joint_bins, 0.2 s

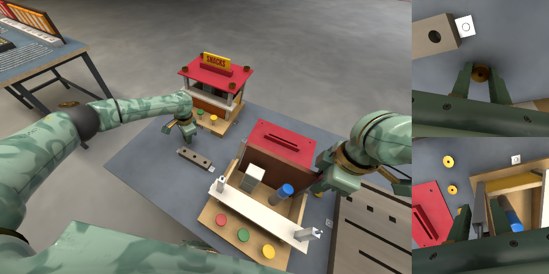R joints 97 63 -103 133 110 -97 30, 358 -251 167, 0 0 -100, -94 35 0, 31. L joints 72 27 -87 72 96 -89 26, 538 177 14, 0 0 -100, 73 68 0, 27. Torso joints 317. Base. Camera 147 14 584, 59 12 -80, 19 -98 0

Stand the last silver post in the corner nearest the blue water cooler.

138 129 131 131 143 120 131 85 128 128 128 129 128 128 128 0 128 128 128 128
